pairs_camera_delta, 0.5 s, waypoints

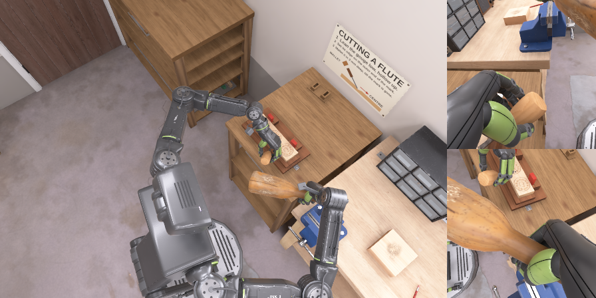R 297 198 1234, -32 61 72, 23 -69 69, 0, tips 14 46 120, 21 47 124, 3 44 121, -12 46 118, -27 54 108. L 189 36 1411, -14 72 68, -90 -37 22, 32, tips 14 -23 124, 22 -70 125, 4 -69 125, -13 -65 121, -27 -66 109. Base. Camera 2278, -2 -42 -91

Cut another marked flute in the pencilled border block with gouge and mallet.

R: position x=+0 y=-5 z=+0 rotation rx=+0.1 ry=-1.3 rz=+0.8 thumb thumb_x=+10 thumb_y=+32 thumb_z=-20 index index_x=-4 index_y=-33 index_z=-24 middle middle_x=+2 middle_y=-5 middle_z=-4 ring ring_x=+0 ring_y=+0 ring_z=+0 little little_x=+0 little_y=+0 little_z=+0 | L: position x=+0 y=-3 z=+2 rotation rx=-0.2 ry=-0.1 rz=+0.0 grip=-15 thumb thumb_x=+5 thumb_y=-37 thumb_z=-14 index index_x=-1 index_y=+21 index_z=-6 middle middle_x=+0 middle_y=+10 middle_z=-4 ring ring_x=+0 ring_y=+4 ring_z=-1 little little_x=+0 little_y=+0 little_z=+0 | base forward=+0 left=+1 turn_left=+0.0
